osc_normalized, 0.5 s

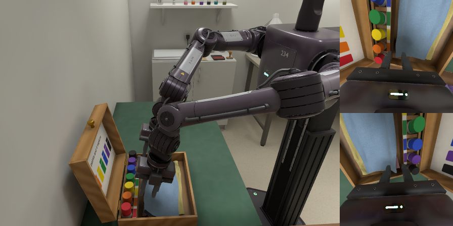R 622 33 93, 25 -4 -97, 95 -16 26, 31. L 653 212 94, 26 -4 -97, -95 16 -26, 28. Base. Camera 702 734 681, -19 -85 -50, -98 22 1

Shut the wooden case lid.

[-0.346, -0.273, 0.195, 0.017, 0.087, -0.012, 0.31, -0.002, 0.007, 0.242, -0.074, -0.050, 0.183, 0.32, 0.000, 0.000, 0.000]
